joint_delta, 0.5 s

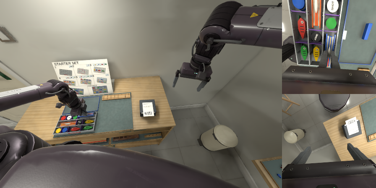R joints 128 27 -119 97 -76 31 156, 496 -127 1187, 0 0 -100, 0 100 0, 110. L joints 80 90 -110 101 -60 -6 29, 333 484 911, 0 0 -100, 94 34 0, 10. Torso joints 850. Base. Camera 128 20 1553, 59 14 -80, 23 -97 0

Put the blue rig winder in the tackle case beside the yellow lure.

L488491493492519499500498 B500500500
